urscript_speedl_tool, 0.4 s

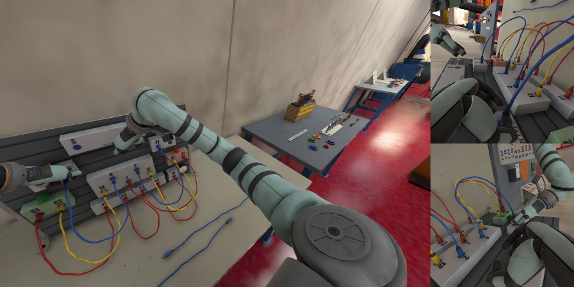R -260 299 379, -24 81 54, -78 18 -60, 13, tips 14 22 91, 14 57 92, 6 37 62. L -434 364 297, -33 82 47, -79 3 -61, 12, tips 14 -22 91, 14 -56 92, 6 -37 62. Base. Head -38 31. Camera 637, 3 57 82, 100 -5 0

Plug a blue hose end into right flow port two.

speedl(in_tool([0.000, 0.000, -0.001, 0.00, 0.00, 0.00]), a=5) # right
rq_move(215) # right
set_thumb([0.000, 0.000, 0.000]) # right
set_index([0.000, 0.000, 0.000]) # right
set_middle([0.000, 0.000, 0.000]) # right
speedl(in_tool([-0.009, -0.001, -0.056, 0.00, 0.00, 0.00]), a=5) # left
rq_move(220) # left
set_thumb([0.003, -0.006, -0.001]) # left
set_index([0.000, 0.000, 0.000]) # left
set_middle([0.000, 0.000, 0.000]) # left
set_base([0.000, 0.000, 0.000])
set_head([0.00, 0.00])
